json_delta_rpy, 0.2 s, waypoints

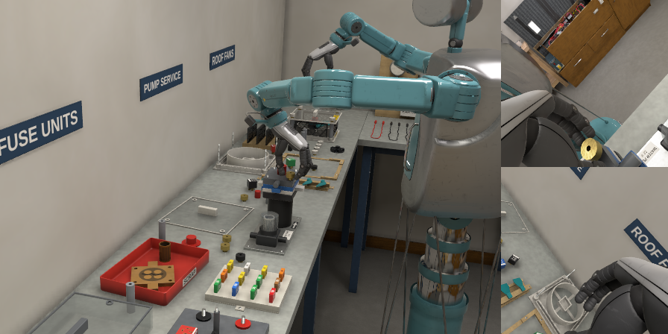R 473 -340 345, 0 0 -100, 97 26 0, 36, tips 14 21 124, 24 72 125, 6 73 125. L 454 199 179, 5 -1 -100, 99 -12 5, 30, tips 15 -24 124, 24 -69 125, 6 -70 125. Base. Camera 190 1695 699, 23 -92 -32, -97 -26 4

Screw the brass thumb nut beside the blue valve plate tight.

{"right": {"position": {"x": 0.0, "y": 0.6, "z": 0.2}, "thumb": {"thumb_x": 0.1, "thumb_y": -0.2, "thumb_z": 0.0}, "index": {"index_x": 0.0, "index_y": 0.1, "index_z": 0.0}, "middle": {"middle_x": 0.0, "middle_y": 0.1, "middle_z": 0.0}}, "left": {"position": {"x": -0.6, "y": 1.7, "z": 1.1}, "rotation": {"roll": -1.1, "pitch": 0.4, "yaw": 25.4}, "thumb": {"thumb_x": 0.3, "thumb_y": 0.2, "thumb_z": 0.0}, "index": {"index_x": 0.0, "index_y": 0.2, "index_z": 0.0}, "middle": {"middle_x": 0.0, "middle_y": -0.7, "middle_z": 0.0}}}
